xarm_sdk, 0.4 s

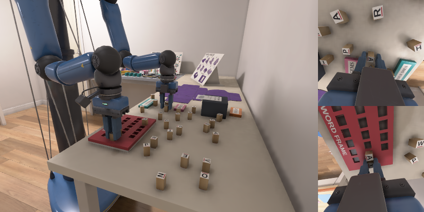R 451 -288 37, 0 0 -100, 100 3 0, 17. L 502 59 29, 0 0 -100, -100 -3 0, 30. Base. Camera 752 -659 289, -35 88 -32, 93 38 2
right.set_servo_cartesian([450.8, -287.8, 36.9, -179.9, -0.2, 91.8])
right.set_gripper_position(154)
left.set_servo_cartesian([502.5, 59.2, 28.5, -179.9, 0.0, -88.5])
left.set_gripper_position(271)
base.move(0.0, 0.0, 0.0)

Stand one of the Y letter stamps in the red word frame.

right.set_servo_cartesian([450.9, -287.9, 36.5, -179.9, -0.2, 91.8])
right.set_gripper_position(271)
left.set_servo_cartesian([502.7, 59.1, 28.5, -179.9, 0.0, -88.7])
left.set_gripper_position(0)
base.move(0.0, 0.1, 0.0)
